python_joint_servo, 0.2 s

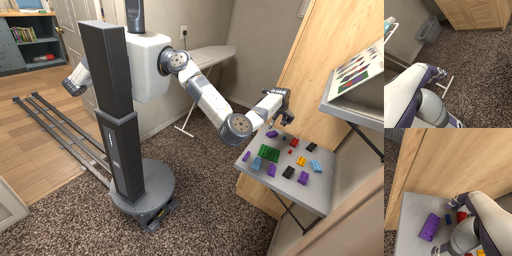R joints -40 60 51 102 55 -66 23, 378 -652 83, -1 1 -100, 84 -55 -1, 79, tips 15 1 125, 24 95 126, 6 96 125, -10 40 66, -21 39 59. L joints -31 33 22 134 59 -74 -31, 320 300 -11, 0 0 -100, -77 64 0, 96, tips 15 12 123, 21 -106 124, 4 -106 125, -13 -107 122, -28 -104 102. Torso joints 638. Camera -552 -631 610, 71 37 -60, 53 -85 10
right.servo_j([-0.704, 1.042, 0.884, 1.784, 0.959, -1.158, 0.410])
right.gripper.move(0.079)
right.move_thumb(0.015, 0.001, 0.125)
right.move_index(0.024, 0.095, 0.126)
right.move_middle(0.006, 0.096, 0.125)
right.move_ring(-0.010, 0.040, 0.066)
right.move_little(-0.021, 0.039, 0.059)
left.servo_j([-0.546, 0.575, 0.385, 2.346, 1.034, -1.297, -0.534])
left.gripper.move(0.096)
left.move_thumb(0.015, 0.012, 0.123)
left.move_index(0.021, -0.106, 0.124)
left.move_middle(0.004, -0.106, 0.125)
left.move_ring(-0.013, -0.107, 0.122)
left.move_little(-0.028, -0.104, 0.102)
torso.move(0.638)

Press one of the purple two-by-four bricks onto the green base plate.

right.servo_j([-0.674, 1.064, 0.782, 1.726, 0.942, -1.063, 0.421])
right.gripper.move(0.084)
right.move_thumb(0.015, -0.003, 0.125)
right.move_index(0.024, 0.097, 0.125)
right.move_middle(0.006, 0.097, 0.125)
right.move_little(-0.021, 0.039, 0.060)
left.servo_j([-0.547, 0.574, 0.385, 2.344, 1.035, -1.295, -0.536])
